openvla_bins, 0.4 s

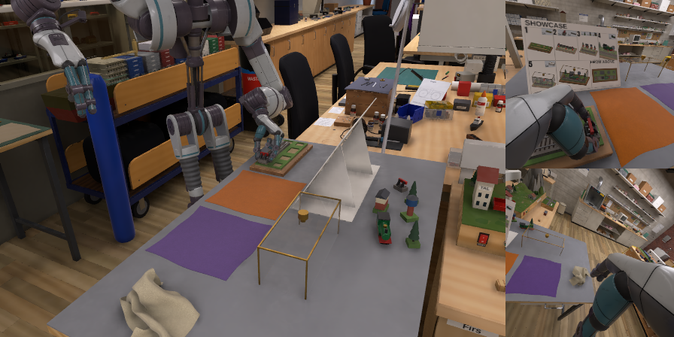R -424 -164 949, 3 90 43, 59 33 -73, 119, tips 21 -14 152, 30 130 154, 6 130 155. L 46 -47 1488, -24 97 -9, -88 -18 44, 19, tips 22 -31 153, 23 -85 155, 9 -56 79. Base. Camera 1506, -3 -90 -44

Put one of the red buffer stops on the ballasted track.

128 128 128 128 128 128 255 128 128 128 128 128 128 128 128 128 128 129 129 128 128 128 9 128 128 128 128 128 128 128 128 128 128 128 128
